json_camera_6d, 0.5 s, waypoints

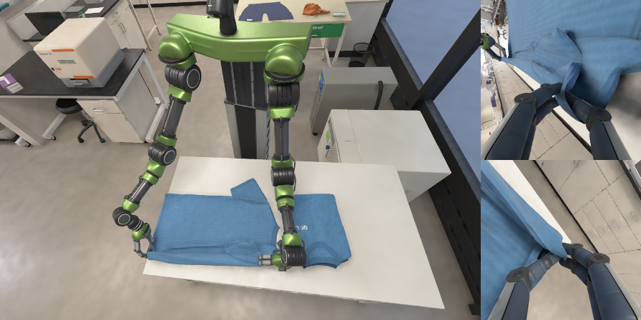R -471 470 1069, 14 99 9, -62 16 -77, 0, tips 0 -8 145, 12 5 146, -12 4 146. L 100 478 1009, -71 33 62, 70 45 56, 0, tips 0 4 145, 12 -3 147, -12 -4 148. Base. Camera 1960, -8 -56 -83
{"right": {"position": [-0.471, 0.470, 1.069], "rotation": [0.772, -0.053, -0.634, -0.620, 0.161, -0.768], "gripper": 0.000, "thumb": [0.000, -0.008, 0.145], "index": [0.012, 0.005, 0.146], "middle": [-0.012, 0.004, 0.146]}, "left": {"position": [0.100, 0.478, 1.009], "rotation": [0.097, -0.830, 0.549, 0.700, 0.449, 0.556], "gripper": 0.000, "thumb": [0.000, 0.004, 0.145], "index": [0.012, -0.003, 0.147], "middle": [-0.012, -0.004, 0.148]}, "base": [0.000, 0.000, 0.000]}

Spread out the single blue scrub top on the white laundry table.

{"right": {"position": [-0.469, 0.471, 1.096], "rotation": [0.773, -0.052, -0.633, -0.619, 0.161, -0.769], "gripper": 0.000, "thumb": [0.000, 0.021, 0.126], "index": [0.012, -0.019, 0.133], "middle": [-0.012, -0.019, 0.133]}, "left": {"position": [0.102, 0.478, 1.033], "rotation": [0.098, -0.827, 0.554, 0.722, 0.442, 0.533], "gripper": 0.000, "thumb": [0.000, -0.026, 0.125], "index": [0.012, 0.022, 0.132], "middle": [-0.012, 0.022, 0.132]}, "base": [0.000, 0.000, 0.000]}
